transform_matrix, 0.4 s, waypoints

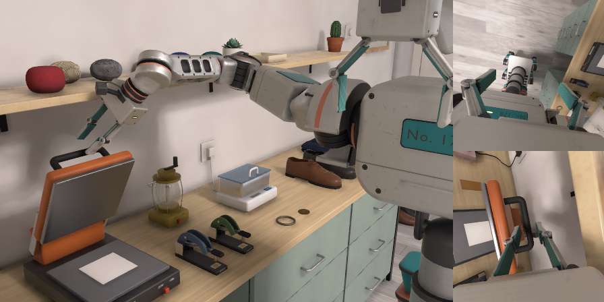R 391 -796 397, 34 -63 -70, 0 -74 67, 38. L 337 -64 551, 0 0 -100, 0 -100 0, 144. Camera 980 161 697, -73 -61 -29, -64 77 0
right matrix: 0.940 0.000 0.341 0.391 0.228 -0.743 -0.629 -0.796 0.253 0.669 -0.699 0.397; gripper: 0.038
left matrix: 1.000 0.002 0.000 0.337 0.002 -1.000 -0.002 -0.064 0.000 0.002 -1.000 0.551; gripper: 0.144

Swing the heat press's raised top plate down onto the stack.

right matrix: 0.940 -0.001 0.342 0.410 0.229 -0.742 -0.630 -0.826 0.255 0.670 -0.697 0.361
